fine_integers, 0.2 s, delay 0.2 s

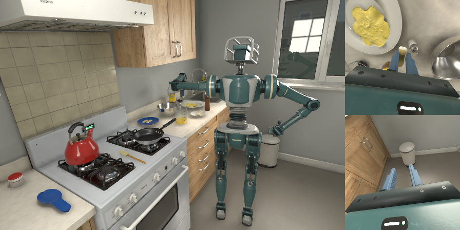R 242 -304 796, 91 -2 -42, -4 -100 -2, 34. L 398 575 1059, 3 6 -100, -92 39 0, 18. Base. Camera -1559 -27 1574, 88 33 -33, 33 -94 -6
24155,-30437,79591,26445,-693,16927,3403,39841,57473,105867,-17002,25733,556,1803,0,0,0

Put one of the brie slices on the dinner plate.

24152,-30447,79589,26444,-693,16930,3403,46655,54246,99365,-13079,27872,361,1710,10,1,0
